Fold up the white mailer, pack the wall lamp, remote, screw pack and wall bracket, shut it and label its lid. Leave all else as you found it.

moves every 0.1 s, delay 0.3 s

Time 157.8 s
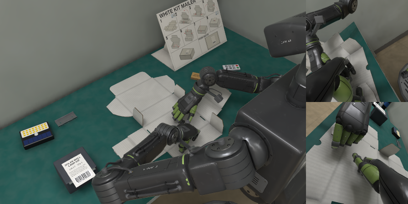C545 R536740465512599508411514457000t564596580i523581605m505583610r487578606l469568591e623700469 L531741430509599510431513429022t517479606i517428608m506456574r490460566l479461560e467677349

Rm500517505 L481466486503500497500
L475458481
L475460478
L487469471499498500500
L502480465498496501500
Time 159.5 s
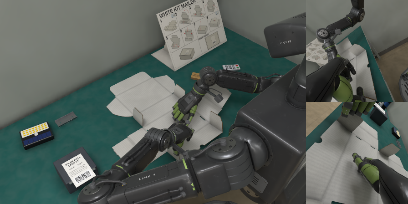C545 R536740465512599508411514457000t564596580i523581605m505583610r487578606l469568591e623700469 L523725420513598516437520425022t519479607i517428608m506456574r490460566l479461560e463664332

Rm500515505 L475514528505501496500t493501502
L478521524505500496500t493504502
L487520513t496507503
Lt500509504
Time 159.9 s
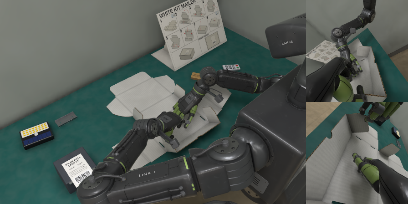C545 R537740465512599508411514457000t564596580i523581605m504584611r487578606l469568591e623700469 L514720431518596522439528426019t520476604i517428608m506456574r490460566l479461560e462663336

Lt502509504
Lt504509504
Lt506508504
Lt507507503
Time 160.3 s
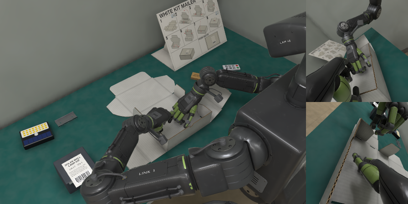C545 R536740465512599508411514457000t564596580i523581605m505583610r487578606l469568591e624700469 L507723439520594526440533428018t510475604i517428608m506456574r490460566l479461560e463667339

Lt509507503
L504503496499500498500t510506503
L505484495497500500500t512506502
L502470493495500501500t513504502e493476498
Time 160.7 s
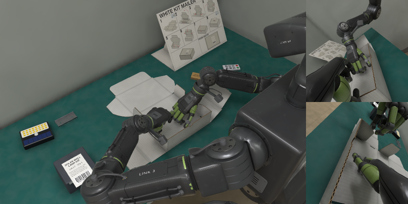C545 R536740465512599508411514457000t564596580i523581605m505583610r487578606l469568591e623700469 L507723439520594527439533428022t508479606i517428608m506456574r490460566l479461560e463667339

L487470489496500503500t508501500e494475489
L473480483496500503500t499497499
L463493479496500503500t495495498
L459502477496500503500
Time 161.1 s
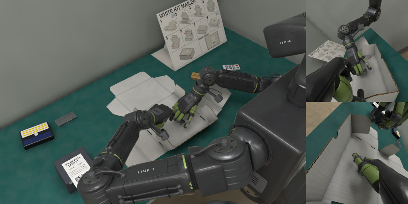C545 R536740465512599508411514457000t564596580i523581605m505583610r487578606l469568591e624700469 L508716437518596523439529427027t520484608i517428608m506456574r490460566l479461560e461662339

L458510477496500503500t497497499
L460515479496500503500
L463523481496500503500
L465528482496500503500e502503495
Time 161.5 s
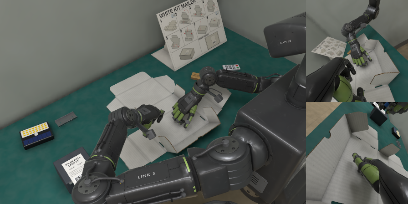C545 R536740465512599508411514457000t564596580i523581605m505583610r487578606l469568591e624700469 L493712428513598517437522425023t518480607i517428608m506456574r490460566l479461560e461657330

L465530482496500503500e501503498
L469532485497500503500e501506501
L479539490498500502500
L488541495
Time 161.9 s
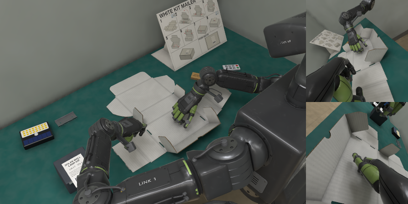C545 R536740465512599508411514457000t564596580i523581605m505583610r487578606l469568591e624700469 L477721419509599512437515424022t517479606i517428608m506456574r490460566l479461560e463657325

L495535499499500501500
L501524502
L506512505
L507503506
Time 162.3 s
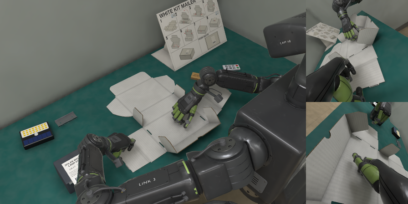C545 R536740465512599508411514457000t564596580i523581605m505583610r487578606l469568591e624700469 L467737413507599509436511424022t517479606i517428608m506456574r490460566l479461560e464663327

Rm499516505 L509502507
L509502507
hold
hold
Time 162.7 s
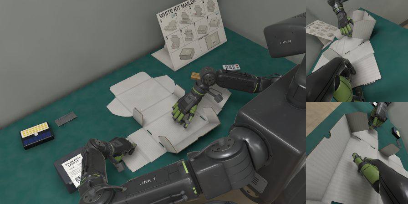C545 R536740465512599508411514457000t564596580i523581605m505583610r487578606l469568591e623700469 L468743415506599508436510424022t516479606i517428608m506456574r490460566l479461560e464666329

L505500504
L505497504t501497501
L505494504t502496500
L505493503t502495499
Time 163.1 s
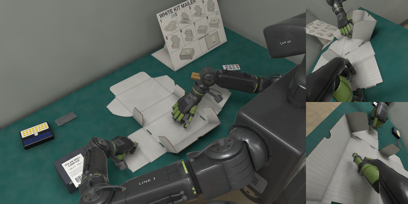C545 R536740465512599508411515457000t564596580i523581605m505583610r487578606l469568591e623700469 L469743416505600508436509424024t516481606i517428608m506456574r490460566l479461560e464666330

Rm499517506 L504492503t502494498
L504491503t502493498
L505491503t502493497
L504491502t503492497e498494500
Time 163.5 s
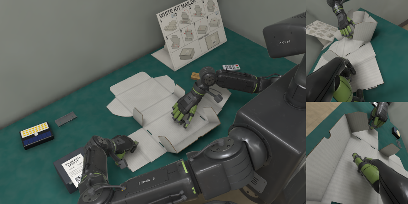C545 R536740465512599508411515457000t564596580i523581605m505583610r487578606l469568591e624700469 L470742416505600508436510424025t516482608i517428608m506456574r490460566l479461560e464665329

L497494498t503492497e499494497
L492498494t503492497
L492504494t502494498
Rm499517505 L495510497t499501501
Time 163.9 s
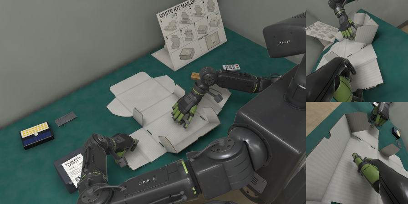C545 R536740465512599508411515457000t564596580i523581605m505583610r487578606l469568591e624700469 L470739416506600508436510424025t516481607i517428608m506456574r490460566l479461560e463663329

L499513499t498504502
L499512500t498505502
L502507503
L506502506
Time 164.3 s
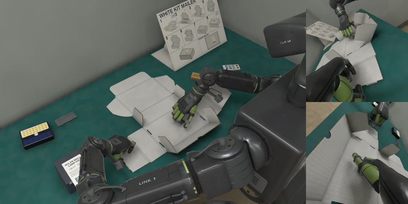C545 R536740465512599508411514457000t564596580i523581605m505583610r487578606l469568591e624700469 L467740414506599508436510424017t518474605i517428608m506456574r490460566l479461560e464664328

L509501507
L508500506
L506495505501500498500
L505490504503500497500t501499500
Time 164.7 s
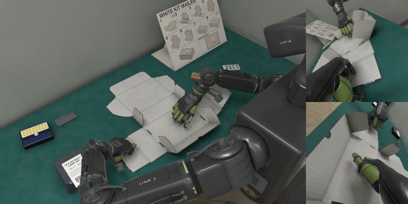C545 R536740465512599508411514457000t564596580i523581605m505583610r487578606l469568591e624700469 L468743415506599508436510424021t516478606i517428608m506456574r490460566l479461560e464666329

L506483504504500496500
L507479505505500495500t502497498
L511476508506500495500t502496497
L516474512505500495500e498493499
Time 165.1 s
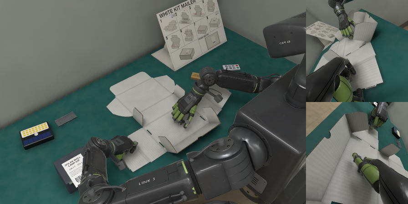C545 R536740465512599508411515457000t564596580i523581605m505583610r487578606l469568591e624700469 L469741416507599510436512424024t515481608i517428608m506456574r490460566l479461560e464665329

Rm500518505 L521474516504500496500t502495497
L523477517503500497500t502494498
L512485509
L497492499501500498500
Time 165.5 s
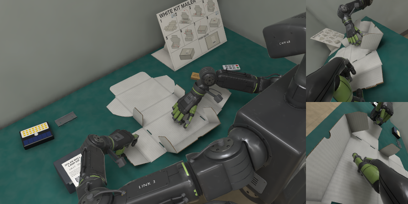C545 R536740465513599508411515457000t564596580i523581605m505583610r487578606l469568591e624700469 L472731418513598517438522425025t516482607i517428608m506456574r490460566l479461560e464663326

L484504490t500501501
Rm499516506 L480518485t499502502
Rm499515506 L478524484501500499500t499503502
L480525485t499502501
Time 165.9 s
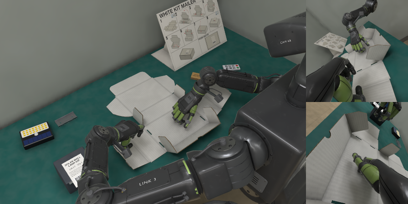C545 R536740465512599508411514457000t564596580i523581605m505584610r487578606l469568591e624700469 L476724422516597520438526426019t518476605i517428608m506456574r490460566l479461560e463661326

L490526493501500499500
L500526501501500499500
L502516503
L501505502e499500503
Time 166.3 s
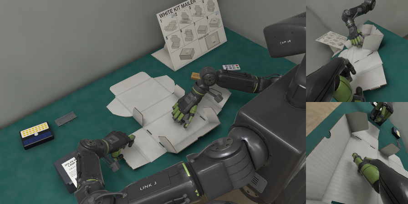C545 R536740465512599508411514457000t564596580i523581605m505584610r487578606l469568591e624700469 L469732416517596521439527426021t517478606i517428608m506456574r490460566l479461560e465665324

hold
hold
L504497504501500499500
Rm499515506 L509494508502500498500
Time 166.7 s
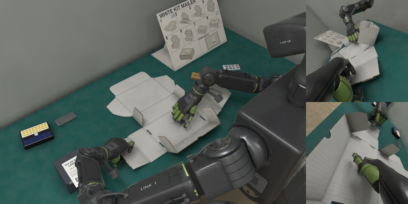C545 R536740465512599508411514457000t564596580i523581605m505583610r487578606l469568591e624700469 L468740415518596522439529426022t516479607i517428608m506456574r490460566l479461560e466669326

L511489508504500497500
L510483508506500495500
L511478509506500495500
L514475511504500496500
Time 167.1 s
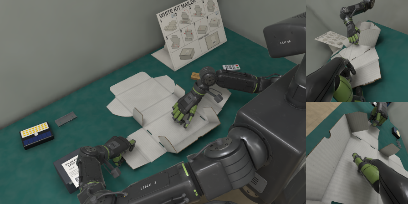C545 R536740465512599508411514457000t564596580i523581605m505583610r487578606l469568591e624700469 L470739417519595524439531427022t516479607i517428608m506456574r490460566l479461560e466669326

L518471515
Rm499516506 L521468518500500500500e494485504
L525467520497500503500e492481508
L528468522494500504500
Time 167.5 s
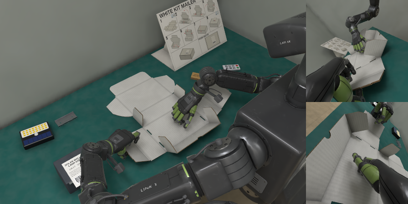C545 R536740465512599508411514457000t564596580i523581605m505583610r487578606l469568591e623700469 L475730421525592531441540430022t516479607i517428608m506456574r490460566l479461560e466668325

L532473525493500505500
L535479528492500506500t501499499
L537485530493501506500
L536491528494500505500e495487541
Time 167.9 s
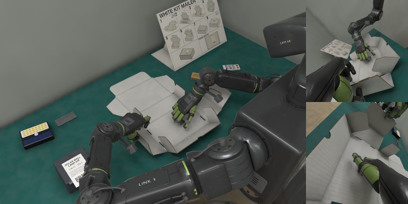C545 R536740465512599508411514457000t564596580i523581605m505583610r487578606l469568591e623700469 L484718428523593529440537428022t516479607i517428608m506456574r490460566l479461560e463661328

L522496517e498490527
L507498506e500497510
hold
L499500499500500500500
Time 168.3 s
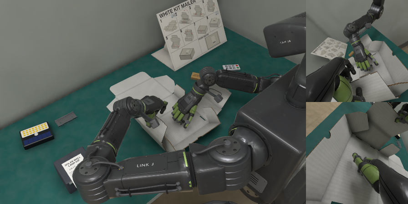C545 R536740465512599508411514457000t564596580i523581605m505583610r487578606l469568591e623700469 L501710441513598517437522425022t517479606i517428608m506456574r490460566l479461560e460655344

hold
Lt500500501
hold
hold
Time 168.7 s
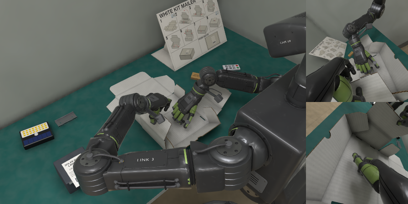C545 R536740465512599508411514457000t564596580i523581605m505583610r487578606l469568591e623700469 L503709442513598516437521425022t517479606i517428608m506456574r490460566l479461560e460654346

L497499498
L483492488498500501500
L468486478496500503500
L463486485495498504500
L465492502494497505500
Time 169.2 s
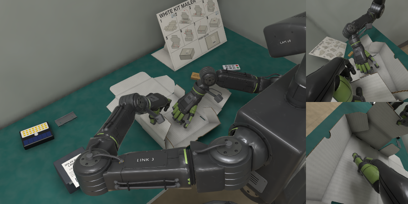C545 R536740465512599508411514457000t564596580i523581605m505583610r487578606l469568591e623700469 L502709442513598516437520425022t517479607i517428608m506456574r490460566l479461560e460654346

L471504525495495503500e499497526
Rm500516506 L477513542499493501500e501505537
L479518549501492500500e504511541
L479519550502492500500e507512543
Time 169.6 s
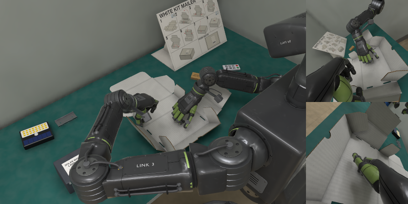C545 R536740465512599508411514457000t564596580i523581605m505583610r487578606l469568591e624700469 L488704436507599510438512422022t517479607i517428608m506456574r490460566l479461560e459650341

L480519549502492500500e510513544
L480520548502492500500e514516543
L484525545502493500500e518519543
L490531541502494500500e522521541
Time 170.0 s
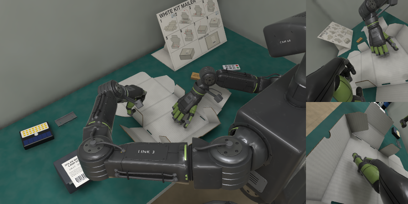C545 R536740465512599508411514457000t564596580i523581605m505583610r487578606l469568591e623700469 L478711456506599510447511416022t517479607i517428608m506456574r490460566l479461560e461654358

L500538528e521523531
L509539512501499501500e515521516
L514520495503501502500
Rm499516505 L516496483506503503500
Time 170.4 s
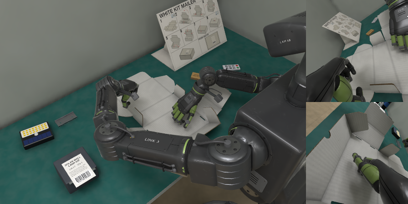C545 R536740465512599508411514457000t564596580i523581605m505583610r487578606l469568591e623700469 L472722475507599512456514411022t517479607i517428608m506456574r490460566l479461560e469662377

L517482477507505503500
Rm498516505 L521480474508506503500
L524483472509506503500t504503500
L525489470509506502500
